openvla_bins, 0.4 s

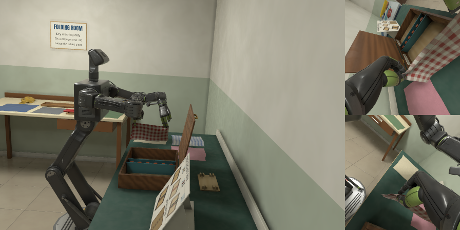R -261 62 2100, -5 97 23, 1 -23 97, 0, tips 15 32 124, 18 46 124, 6 45 63, -10 43 56, -22 42 51. L -42 74 2102, 31 93 22, 1 -23 97, 0, tips 17 -51 122, 24 -64 125, 6 -59 125, -10 -43 56, -22 -42 50. Base. Camera 777, 6 -97 -23

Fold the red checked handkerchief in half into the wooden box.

128 128 126 128 128 128 0 128 128 128 128 128 128 128 128 128 128 128 128 128 128 128 128 128 126 128 128 128 0 128 128 128 128 128 128 128 128 128 128 128 128 128 128 128 145 54 128
